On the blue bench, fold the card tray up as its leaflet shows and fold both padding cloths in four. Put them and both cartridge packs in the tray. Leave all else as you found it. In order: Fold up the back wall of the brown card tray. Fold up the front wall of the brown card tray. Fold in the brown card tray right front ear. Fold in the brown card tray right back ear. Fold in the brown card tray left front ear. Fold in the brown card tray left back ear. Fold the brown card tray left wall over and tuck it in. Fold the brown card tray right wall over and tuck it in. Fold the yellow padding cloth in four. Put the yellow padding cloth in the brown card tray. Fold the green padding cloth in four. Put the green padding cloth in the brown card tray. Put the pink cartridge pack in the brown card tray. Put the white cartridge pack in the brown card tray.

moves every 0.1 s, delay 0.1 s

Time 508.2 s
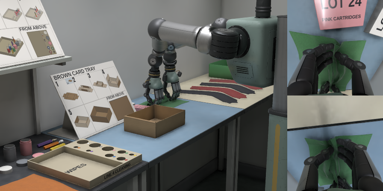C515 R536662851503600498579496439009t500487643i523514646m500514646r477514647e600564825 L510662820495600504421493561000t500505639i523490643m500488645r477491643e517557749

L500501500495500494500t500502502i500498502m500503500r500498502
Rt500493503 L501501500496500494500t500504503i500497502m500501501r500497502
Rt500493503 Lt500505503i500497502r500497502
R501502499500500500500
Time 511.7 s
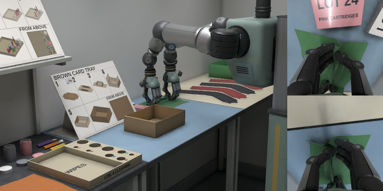C515 R537661850503600498579496439001t500491644i523508646m500510646r477507646e601563827 L509661821503600497421504561001t500508644i523491646m500490647r477492646e523560755

R502490498501500501500 L501490498501500501500t500501500
R502490498 L501491497
R502490499 L501490498501499501500
R502491500500500501500 L501490499
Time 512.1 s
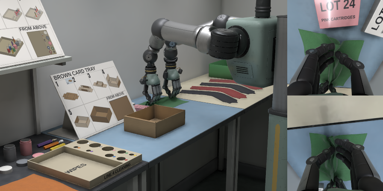C515 R537658850502600499580498439001t500491644i523509646m500510646r477508646e603560828 L509657821502600499421502561001t500509644i523491646m500490647r477492646e521557753

R502491499501500501500 L501491499500500501500t500501501
R501490499 L501491499
R501490498500500501500 L501490499501500501500
R501491498500500501500 L501490498
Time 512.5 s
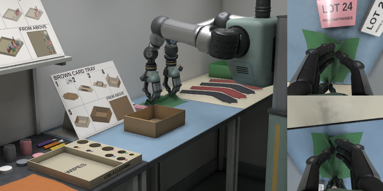C515 R537654850501600499580499439001t500491644i523509646m500509646r477508646e604557829 L509653822501600499421501561002t500510645i523491646m500491647r477492646e521555752

R502492499501500501500 L501491498
R502494499
L501498499
hold
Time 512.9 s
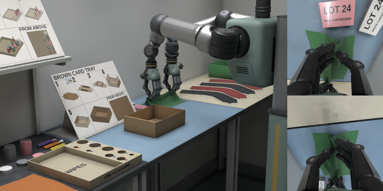C515 R537651850500600500580500439001t500491644i523509646m500509646r477508646e606554831 L509650821500600500420500561002t500511645i523491646m500491647r477492646e520552751

hold
hold
R501495499 L502494498
R501490499 L502490497
R501488499 L502488497
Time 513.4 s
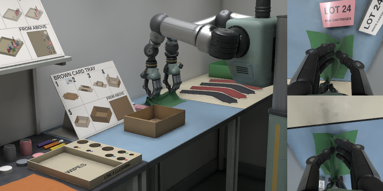C515 R537650850500600500580500439001t500491644i523509646m500509646r477508646e606554831 L509649821500600500421500561002t500511645i523491646m500491647r477492646e520552751

R501489499 L502489497
R501489500 L503489497
R501488500 L503489498
R501488499 L502488498
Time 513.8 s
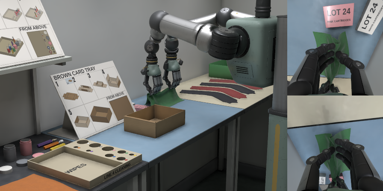C515 R537645850500600500580500439001t500491644i523509646m500509646r477508646e606551830 L510644820500600500421500561002t500511645i523491646m500491647r477492646e519549749

R501489499 L503489497
R501489500 L503489497
R501488500 L502488497
R501488499 L502488497
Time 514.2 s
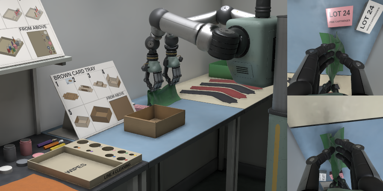C515 R536640851500600500580500439001t500491644i523509646m500509646r477508646e606549830 L511640820500600500421500561002t500511645i523491646m500491647r477492646e519546748

R501489499 L503489497
R501489499 L503489497
R501488500 L502489498
R501488500 L502489498
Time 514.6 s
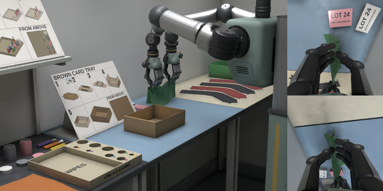C515 R536635851500600500580500439001t500491644i523509646m500509646r477508646e607546829 L511635819500600500420500561002t500511645i523491646m500491647r477492646e519543747

R501490500 L502489497
R501494499 L502493498
hold
R502499499
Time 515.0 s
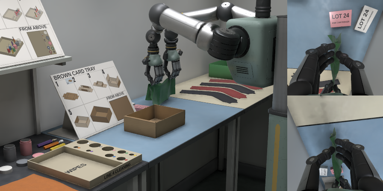C515 R536632851500600500580500439001t500491644i523509646m500509646r477508646e606544828 L512632819500600500421500561002t500511645i523491646m500491647r477492646e519541746

hold
hold
hold
hold
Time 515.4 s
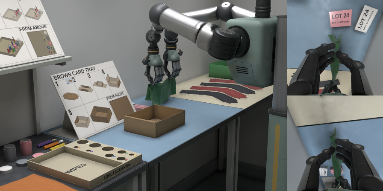C515 R536632851500600500580500439001t500491644i523509646m500509646r477508646e606544828 L512632819500600500421500561002t500511645i523491646m500491647r477492646e519541746

hold
hold
hold
hold
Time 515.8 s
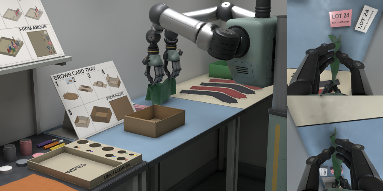C515 R536632851500600500580500439001t500491644i523509646m500509646r477508646e606544828 L512632819500600500421500561002t500511645i523491646m500491647r477492646e519541746

hold
hold
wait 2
R498497502 L497496501
R495495504 L494494504
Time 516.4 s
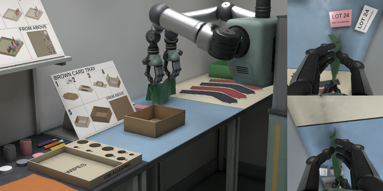C515 R536632851500600500580500439001t500491644i523509646m500509646r477508646e606544828 L512632819500600500421500561002t500511645i523491646m500491647r477492646e519541746

R493494505 L493494505
R494495504 L493495505t500501500i500499500m500499500r500498500
R496497502t500498501i500501500m500501500r500502500
R500500500 L500500500
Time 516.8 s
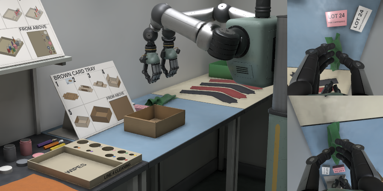C515 R532630854500600500580500439001t500491644i523509646m500509646r477508646e602545824 L508629821500600500421500561002t500511645i523491646m500491646r477491646e522541749

R505504497 L503504497
R508507495 L506507495
R509508494t500499500 L508508494e497502497
R509508494 L508507493
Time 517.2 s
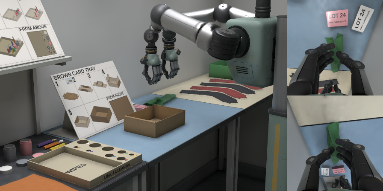C515 R534632853500600500580500439003t500489645i523509646m500510646r477510646e603546825 L510632820500600500421500561003t500511645i523490646m500490646r477490646e521541748

R509506493 L508506492501500501500
R510505492 L509505492
R511504491501500501500 L511504491501500501500
R512504490501500502500 L512504491
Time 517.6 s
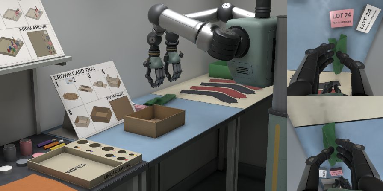C515 R537635850500600500580500439004t500489645i523510646m500510646r477510646e608546830 L513635818499600501421499561003t500511645i523490646m500490646r477490646e518541745

R513503490 L512503491500500501500
R513503490501500501500 L512504490500500501500
R512504491501500501500 L512504490501500501500
R511504491 L511504490501500501500
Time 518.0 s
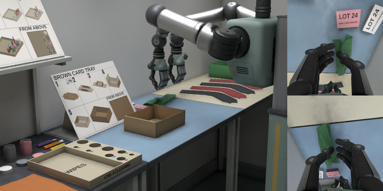C515 R543637846497600502580503439004t500489645i523510646m500510646r477510646e615545836 L518637814498600502421497561003t500511645i523490646m500490646r477490646e515541742

R512504491501500501500 L511504490501500501500
R512504491 L512504491501500501500
R512505491501500502500 L512504491501500502500
R511505491502500503500 L511505491502500503500
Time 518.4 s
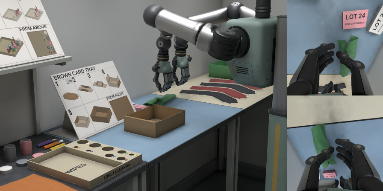C515 R547639843496600503579505439004t500489645i523510646m500510646r477510646e621545839 L523639810496600503421495561003t500511645i523490646m500490646r477490646e513541739

R511506492502500503500 L510506491502501503500
R511506492502500503500 L510506491503501503500
R510506491503500504500 L510506492503500504500
R510506491503500504500 L510506491503500504500
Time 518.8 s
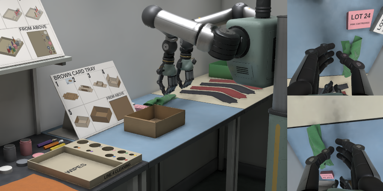C515 R552642839491599507579511440004t500489645i523510646m500510646r477510646e627546843 L527642807491599507421488561003t500511645i523490646m500490646r477490646e511542737

R510506492503500503500 L510506491503500504500
R510506492503500504500e508502504 L510506492503500504500
R510507492503500504500e509501504 L510507492503500504500
R510507493503500504500 L510508492503500504500e502501503
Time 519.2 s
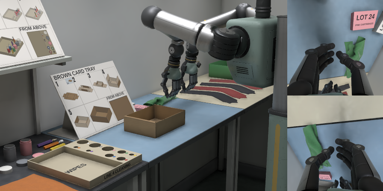C515 R556645836485598512578519440004t500489645i523510646m500510646r477510646e632547846 L531645804485598512422481560003t500511645i523490646m500490646r477490646e510543737

R510507493504500504500 L509508493503500504500
R509507492504500505500 L509507493504500505500
R509508492503500505500 L509508492504500505500
R509508493503500505500 L509508492504500505500
